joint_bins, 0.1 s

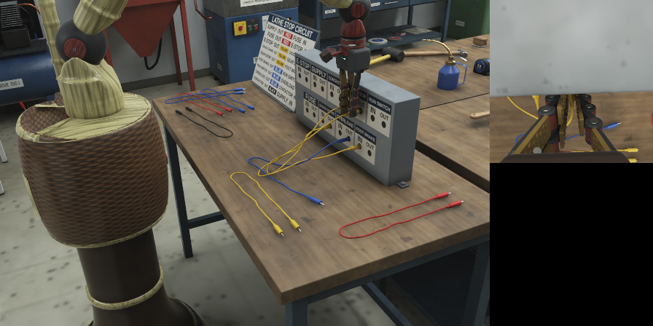R joints 22 38 20 69 0 53 -21, 694 -262 188, 0 0 -100, -1 -100 0, 10. Torso joints 353. Base. Camera -33 -1325 716, 31 82 -47, 92 -38 -7

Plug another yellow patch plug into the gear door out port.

128 128 128 128 128 128 128 0 128 128 128 128
